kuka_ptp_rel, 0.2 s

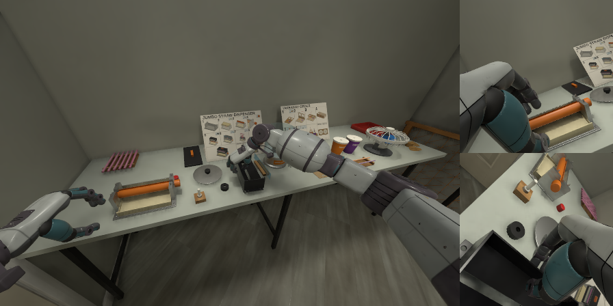R joints 89 47 -58 86 86 -66 -61, 837 -247 75, 30 -13 -95, 12 99 -10, 21, tips 22 37 153, 30 78 155, 5 78 155. L joints 30 24 17 143 40 -74 16, 598 274 208, 48 -30 -82, -86 1 -51, 46, tips 21 -24 153, 30 -91 155, 6 -91 154. Torso joints 416. Base. Camera 229 -24 589, 81 -23 -54, -27 -96 0

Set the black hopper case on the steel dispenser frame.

R: GRIP(14.5)
R: SET_thumb({thumb_x 0.0, thumb_y 0.2, thumb_z 0.0})
R: SET_index({index_x 0.0, index_y -0.8, index_z 0.0})
R: SET_middle({middle_x 0.0, middle_y -0.8, middle_z 0.8})
L: GRIP(46.8)
